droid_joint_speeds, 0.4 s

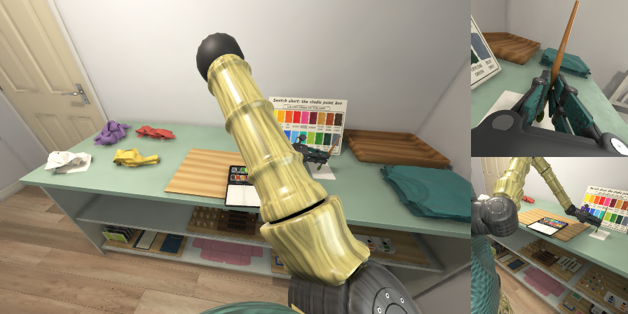R joints 123 10 -45 111 118 55 151, 358 -793 92, -71 -68 -17, -69 72 -1, 9. Torso joints 527. Base. Head -40 36. Camera 118 -57 572, 62 -52 -59, -64 -77 0

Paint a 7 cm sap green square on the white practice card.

[0.00, 0.00, 0.01, -0.01, 0.01, 0.01, 0.00, 1.00, 0.000, 0.000, 0.000, 0.000, 0.00, 0.00]
